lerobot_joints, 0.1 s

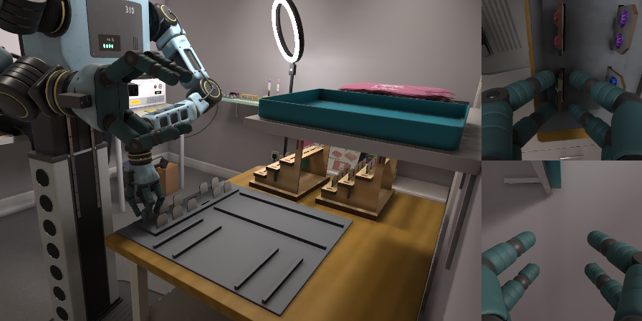R joints 53 96 -80 119 -64 -30 147, 552 -390 403, 99 14 -1, 1 0 100, 48, tips 18 -32 131, 19 32 131, -19 32 131, -19 -32 131. L joints 40 6 -101 96 -149 83 89, 241 -71 42, 12 -3 -99, 98 -18 12, 13, tips 19 15 131, 19 -14 131, -19 -14 131, -19 14 131. Torso joints 807. Base. Camera 785 -735 470, -36 88 -31, 92 40 5
{"right_j1.pos": 53.5, "right_j2.pos": 95.8, "right_j3.pos": -80.4, "right_j4.pos": 118.6, "right_j5.pos": -63.6, "right_j6.pos": -29.9, "right_j7.pos": 147.3, "right_grip.pos": 43, "right_thumb_x.pos": 18.5, "right_thumb_y.pos": -32.1, "right_thumb_z.pos": 131.2, "right_index_x.pos": 18.6, "right_index_y.pos": 32.0, "right_index_z.pos": 131.0, "right_middle_x.pos": -18.6, "right_middle_y.pos": 32.0, "right_middle_z.pos": 130.7, "right_ring_x.pos": -18.6, "right_ring_y.pos": -31.5, "right_ring_z.pos": 130.9, "left_j1.pos": 39.7, "left_j2.pos": 5.6, "left_j3.pos": -101.2, "left_j4.pos": 95.7, "left_j5.pos": -149.1, "left_j6.pos": 82.7, "left_j7.pos": 89.2, "left_grip.pos": 11, "left_thumb_x.pos": 18.7, "left_thumb_y.pos": 14.7, "left_thumb_z.pos": 130.9, "left_index_x.pos": 18.6, "left_index_y.pos": -14.2, "left_index_z.pos": 130.7, "left_middle_x.pos": -18.6, "left_middle_y.pos": -14.4, "left_middle_z.pos": 131.1, "left_ring_x.pos": -18.6, "left_ring_y.pos": 14.4, "left_ring_z.pos": 131.0, "t1.pos": 806.7, "forward.pos": 0.0, "left.pos": 0.0, "turn_left.pos": 0.0}

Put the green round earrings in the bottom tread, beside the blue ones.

{"right_j1.pos": 53.5, "right_j2.pos": 95.8, "right_j3.pos": -80.4, "right_j4.pos": 118.6, "right_j5.pos": -63.6, "right_j6.pos": -29.9, "right_j7.pos": 147.3, "right_grip.pos": 43, "right_thumb_x.pos": 18.5, "right_thumb_y.pos": -32.3, "right_thumb_z.pos": 131.3, "right_index_x.pos": 18.6, "right_index_y.pos": 31.9, "right_index_z.pos": 131.0, "right_middle_x.pos": -18.6, "right_middle_y.pos": 32.7, "right_middle_z.pos": 130.7, "right_ring_x.pos": -18.6, "right_ring_y.pos": -31.6, "right_ring_z.pos": 131.0, "left_j1.pos": 39.7, "left_j2.pos": 5.6, "left_j3.pos": -101.2, "left_j4.pos": 95.8, "left_j5.pos": -149.1, "left_j6.pos": 82.7, "left_j7.pos": 89.1, "left_grip.pos": 10, "left_thumb_x.pos": 18.7, "left_thumb_y.pos": 12.7, "left_thumb_z.pos": 130.9, "left_index_x.pos": 18.6, "left_index_y.pos": -12.3, "left_index_z.pos": 130.6, "left_middle_x.pos": -18.6, "left_middle_y.pos": -11.9, "left_middle_z.pos": 131.0, "left_ring_x.pos": -18.6, "left_ring_y.pos": 12.0, "left_ring_z.pos": 131.0, "t1.pos": 806.7, "forward.pos": 0.1, "left.pos": 0.0, "turn_left.pos": 0.0}
